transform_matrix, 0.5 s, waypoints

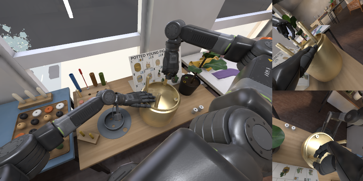R 335 -494 277, 35 -21 -91, -78 47 -41, 12, tips 15 35 123, 24 61 125, 5 64 126, -10 40 58, -21 40 52. L 325 -284 127, -7 -28 -96, 29 91 -29, 29, tips 55 -104 74, 27 -143 97, 4 -153 102, -18 -145 97, -40 -123 85. Base. Head -38 48. Camera 63 -51 686, 51 -41 -76, -62 -79 1
right matrix: -0.519 -0.780 0.350 0.335 -0.855 0.472 -0.215 -0.494 0.002 -0.411 -0.912 0.277; gripper: 0.012; thumb: 0.015 0.035 0.123; index: 0.024 0.061 0.125; middle: 0.005 0.064 0.126; ring: -0.010 0.040 0.058; little: -0.021 0.040 0.052
left matrix: -0.954 0.291 -0.072 0.325 0.299 0.911 -0.283 -0.284 -0.017 -0.292 -0.956 0.127; gripper: 0.029; thumb: 0.055 -0.104 0.074; index: 0.027 -0.143 0.097; middle: 0.004 -0.153 0.102; ring: -0.018 -0.145 0.097; little: -0.040 -0.123 0.085
base: 0.000 0.000 0.000
head: -0.663 0.837

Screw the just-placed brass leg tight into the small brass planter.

right matrix: -0.997 0.068 -0.027 0.334 0.074 0.905 -0.419 -0.495 -0.004 -0.420 -0.908 0.276; gripper: 0.000; thumb: 0.018 0.062 0.111; index: 0.022 0.048 0.119; middle: 0.005 0.046 0.117; ring: -0.010 0.041 0.058; little: -0.021 0.041 0.052
left matrix: -0.959 0.275 -0.068 0.326 0.283 0.931 -0.231 -0.281 0.000 -0.241 -0.971 0.115; gripper: 0.014; thumb: 0.049 -0.107 0.074; index: 0.027 -0.142 0.098; middle: 0.008 -0.141 0.114; little: -0.040 -0.122 0.086
head: -0.669 0.838
